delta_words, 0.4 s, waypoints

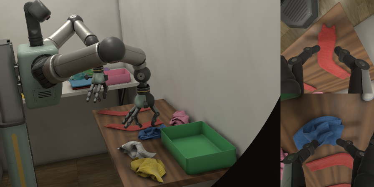R -29 620 1661, 0 100 0, -99 0 -14, 39, tips 0 -29 145, 23 98 133, 0 28 147, -23 102 129. L -273 593 2067, 0 100 -1, 47 1 88, 30, tips 0 25 145, 23 -103 129, 0 -23 147, -23 -100 131. Base. Camera 686, -3 27 96, 100 9 0

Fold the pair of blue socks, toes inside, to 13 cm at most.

R down 27 near 1 cw 1 close 12t500507499i500504496m500493499r500500500 L right 0 close 1t500500500i500501500m500500500r500497498 B500500500
